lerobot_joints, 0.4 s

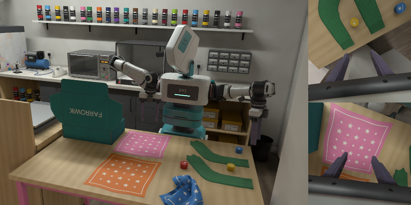R joints 135 41 -115 120 -58 81 -122, 351 -159 173, 0 0 -100, -19 98 0, 74. L joints 122 56 -108 77 -81 102 -92, 504 429 208, 4 9 -100, -94 35 -1, 66. Torso joints 318. Base. Camera 1704 224 747, -92 -24 -32, -27 96 4
{"right_j1.pos": 135.3, "right_j2.pos": 40.9, "right_j3.pos": -115.3, "right_j4.pos": 120.4, "right_j5.pos": -57.9, "right_j6.pos": 80.5, "right_j7.pos": -121.8, "right_grip.pos": 58, "left_j1.pos": 121.9, "left_j2.pos": 56.1, "left_j3.pos": -108.2, "left_j4.pos": 77.3, "left_j5.pos": -80.6, "left_j6.pos": 101.8, "left_j7.pos": -91.6, "left_grip.pos": 51, "t1.pos": 317.8, "forward.pos": 0.0, "left.pos": 0.0, "turn_left.pos": 0.0}

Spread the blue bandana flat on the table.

{"right_j1.pos": 129.5, "right_j2.pos": 27.0, "right_j3.pos": -113.0, "right_j4.pos": 114.1, "right_j5.pos": -60.6, "right_j6.pos": 73.1, "right_j7.pos": -120.5, "right_grip.pos": 51, "left_j1.pos": 116.9, "left_j2.pos": 53.4, "left_j3.pos": -109.1, "left_j4.pos": 73.1, "left_j5.pos": -80.0, "left_j6.pos": 97.1, "left_j7.pos": -87.1, "left_grip.pos": 46, "t1.pos": 317.7, "forward.pos": 0.0, "left.pos": 0.0, "turn_left.pos": 0.0}
